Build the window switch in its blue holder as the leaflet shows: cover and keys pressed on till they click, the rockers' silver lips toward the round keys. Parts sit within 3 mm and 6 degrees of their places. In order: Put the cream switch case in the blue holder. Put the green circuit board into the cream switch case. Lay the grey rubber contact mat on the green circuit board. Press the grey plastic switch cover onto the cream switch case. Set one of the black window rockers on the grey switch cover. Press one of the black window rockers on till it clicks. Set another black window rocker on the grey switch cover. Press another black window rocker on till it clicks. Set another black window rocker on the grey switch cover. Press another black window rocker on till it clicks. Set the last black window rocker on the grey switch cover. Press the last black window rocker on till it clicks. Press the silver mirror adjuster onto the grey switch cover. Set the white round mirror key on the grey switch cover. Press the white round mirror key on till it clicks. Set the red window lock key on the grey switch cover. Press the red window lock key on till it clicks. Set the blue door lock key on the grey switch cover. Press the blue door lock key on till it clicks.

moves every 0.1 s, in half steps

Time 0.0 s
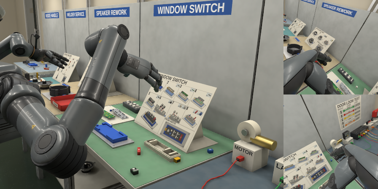C515 R500546479511563577596514475096t517487622i529606624m506607625r482607621e455565378 L400551593585553502504498400096t517513622i529394624m506393625r482393621e282568562

hold
B504500500
B516500500
B530500500
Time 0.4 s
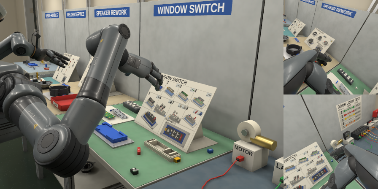C515 R502545481511563577596514475096t517487622i529606624m506607625r482607621e457565380 L402551596585553502504498400096t517513622i529394624m506393625r482393621e284568564

B543500500
B553500500
B557500500
B557500500
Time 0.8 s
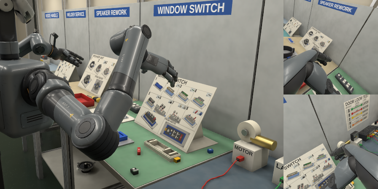C515 R516546497511563577596514475096t517487622i529606624m506607625r482607621e471565396 L416552612585553502504498400096t517513622i529394624m506393625r482393621e298568580

B552500500
B544500500
B531500500
B516500500
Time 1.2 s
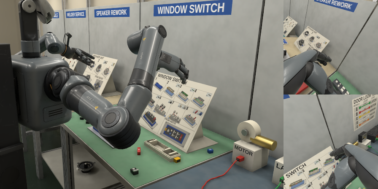C515 R530546514510563577596514475096t517487622i529606624m506607625r482607621e483565411 L429552629585553502504497400096t517513622i529394623m506393625r482393621e310568595

hold
hold
hold
hold
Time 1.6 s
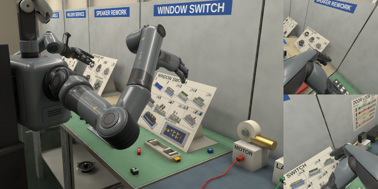C515 R528545512511563577596514475096t517487622i529606624m506607625r482607621e484565412 L428551627585553502504498400096t517513622i529394623m506393625r482393621e311568596

hold
hold
hold
hold
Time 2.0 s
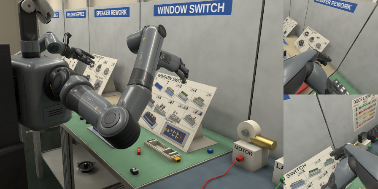C515 R529546513511563577596514475096t517487622i529606624m506607625r482607621e484565412 L429552628585553502504498400096t517513622i529394623m506393625r482393621e311568596

hold
hold
Rm500498500
Rm500481499r501490501
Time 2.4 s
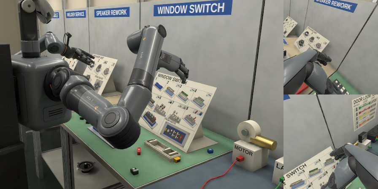C515 R529546513511563577596514475096t517487622i529606624m506607625r482607621e484565412 L429552628585553502504498400096t517513622i529394623m506393625r482393621e311568596

Rm500456486r504458495
Ri500499500m500444464r505437468
Rm500457457r504447448
Rm500480468r501475453
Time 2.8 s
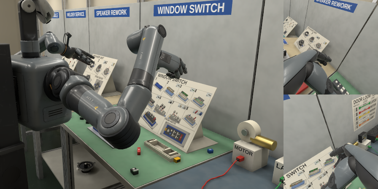C515 R529546513511563577596514475071t517487622i529605624m506546587r487541582e484565412 L429552628585553502504498400096t517513622i529394623m506393625r482393621e311568596

hold
Rm500499494
Ri500499501m500500495r500500497
R497500483496494499500t500506502i499489502
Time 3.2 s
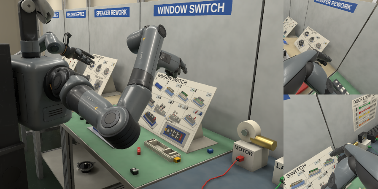C515 R529546512510563577596514476070t517487622i529605624m506544576r487540567e484565412 L429551628585553502504498400096t517513622i529394623m506393625r482393621e311568596

R490498459487486501500t500511502i498484502
R485518441482478502500t500512501i499486500
R488548438477472501500t500512500i500497499
R492580453472468498500t500503500i500498500
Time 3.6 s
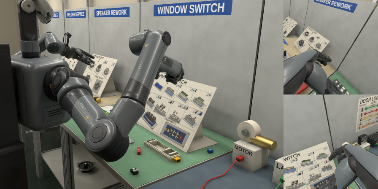C515 R525553500497574567599512491049t517502624i528590625m506544575r487540566e477573409 L429551627585553502504498400096t517513622i529394623m506393625r482393621e311568596

R497604473469466495500t500504500i500499500
R500614490470464494500t500503500i500494500
R500616497471464492500t500502500i500499500
R500616500471466489500t500505500i500495500
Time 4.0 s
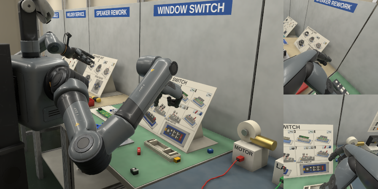C515 R525578497486587547598507516045t517504624i527587625m506544575r487540566e466580407 L429552628585553502504498400096t517513622i529394623m506393625r482393621e311568596

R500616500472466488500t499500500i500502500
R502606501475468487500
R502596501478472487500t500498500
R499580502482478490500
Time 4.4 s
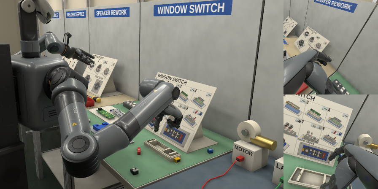C515 R525601497486595527593503538045t516504624i527588625m506544575r487540566e460581405 L429552628585553502504498400096t517513622i529394623m506393625r482393621e311568596

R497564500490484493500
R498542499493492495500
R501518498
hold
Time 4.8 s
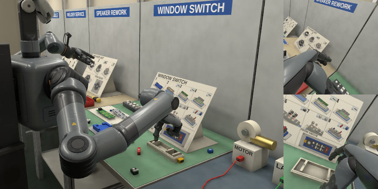C515 R524609496487597522591503542045t517504624i527588625m506544575r487540566e459581405 L429551628585553502504498400096t517513622i529394623m506393625r482393621e311568596

hold
hold
hold
R506516487496480495500
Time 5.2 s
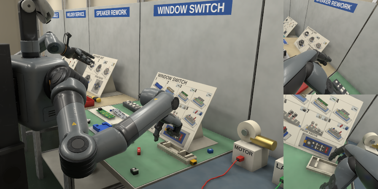C515 R525609496487597521590502544045t517504624i527588625m506544575r487540566e459581405 L429552628585553502504498400096t517513622i529394623m506393625r482393621e311568596

R512534476491464489500
R510546475489474488500
R504548483490492490500
R499544492
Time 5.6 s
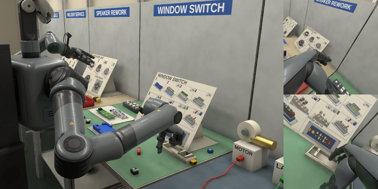C515 R526619492492599512582500557045t517504624i527588625m506544575r487540566e456581403 L429551627585553502504498400096t517513622i529394623m506393625r482393621e311568596

R498536496
R498526496
R493518495
R490510493
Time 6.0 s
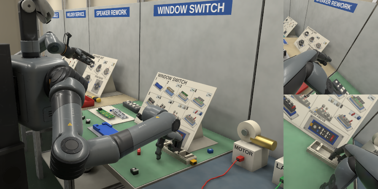C515 R525625491492599512582500557045t517504624i527588625m506544575r487540566e453582403 L429552628585553502504498400096t517513622i529394623m506393625r482393621e311568596

R487502491
R485498490
R485498490
R485500490
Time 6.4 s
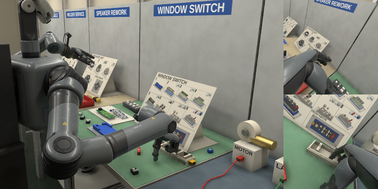C515 R522624488492599512582500557045t517504624i527588625m506544575r487540566e449581402 L429552628585553502504498400096t517513622i529394623m506393625r482393621e311568596

R485500490e486486492
R487500491e490480490
R490500493e492486494
Re495494497
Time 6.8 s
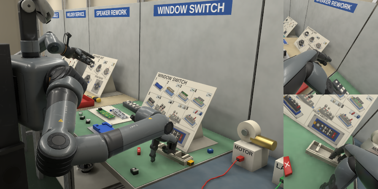C515 R520624487492599512582500557045t517504624i527588625m506544575r487540566e446578400 L429551628585553502504498400096t517513622i529394623m506393625r482393621e311568596

hold
R503496502
R505488503
R505470503
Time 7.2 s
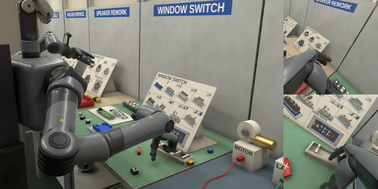C515 R520623487492599512582500557045t517504624i527588625m506544575r487540566e447577400 L429552628585553502504498400096t517513622i529394623m506393625r482393621e311568596

R507456505
R517458504503504502500
R529466503507510505500
R537470504509512509500
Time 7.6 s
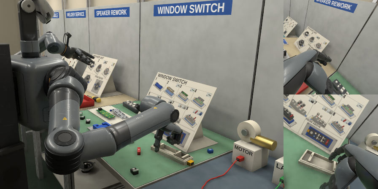C515 R525614488490598516585500553045t517504624i527588625m506544575r487540566e451576400 L429551628585553502504498400096t517513622i529394623m506393625r482393621e311568596

R538470502509512509500
R535470503507512507500
R532472503508512506500
R520482502
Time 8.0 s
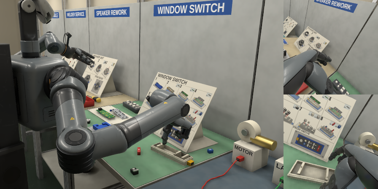C515 R532608489487596523589502546045t517504624i527588625m506544575r487540566e458576402 L429552628585553502504498400096t517513622i529394623m506393625r482393621e311568596

R507494500502502501500
hold
hold
R496528512495494497500i500498500
R496554524490490493500t500506500i499492500m500500499r500500499
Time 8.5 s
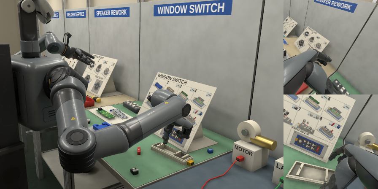C515 R532610490487597521588502547045t517504624i527588625m506544575r487540566e459576403 L429551628585553502504498400096t517513622i529394623m506393625r482393621e311568596

R498564528489488492500t500501500i500498500m500500501r500501500
R497562525489488492500t500505500i500494500m500500499
R497552515490490493500t500499500i500503500m500500501r500500501e508510506
R497538508495492494500
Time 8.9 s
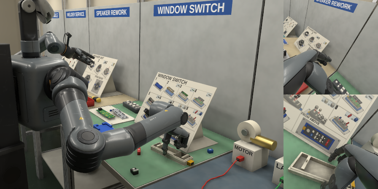C515 R532623494491599512584501555039t517508624i527583625m506544574r487541566e463577404 L429552628585553502504498400096t517513622i529394623m506393625r482393621e311568596

R499520502
hold
hold
hold
Rt500503500i500495500
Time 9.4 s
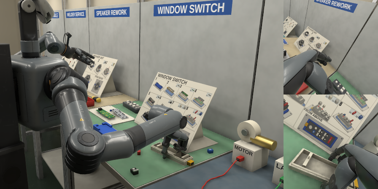C515 R532626495492599511583501556042t517506624i527586625m506544575r487540567e463578404 L429552628585553502504498400096t517513622i529394623m506393625r482393621e311568596

hold
Ri500495500
Rt500502500i500495500
Rt500502500i500495500
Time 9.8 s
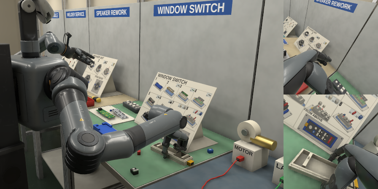C515 R532626495492599511583500556036t517509624i527580625m506544575r487540567e463578404 L429552628585553502504498400096t517513622i529394623m506393625r482393621e311568596

Rt500502500i500495500
Rt500501500i500497500
Rt500509500i499491499m500500497r500500498
Rt501516498i499485497r500500497
Rt501518498i499483496m500500497
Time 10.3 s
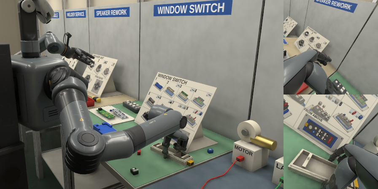C515 R532626495492599511583501556033t516511624i526577625m506544573r487540565e463578404 L429552628585553502504498400096t517513622i529394623m506393625r482393621e311568596

R499488502500502500500t502520497i499481496m500500497r500500497
R496464502500506500500m500500497r500500497
R497462500500506500500m500500497r500500497
R497480500m500500497r500500497
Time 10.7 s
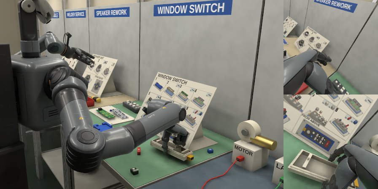C515 R531620495492599511585500553032t515511623i526577625m506544570r487540562e463577404 L429552628585553502504498400096t517513622i529394623m506393625r482393621e311568596

hold
Rt504519498m500500497r500500497
hold
R502500501m500500497r500501498
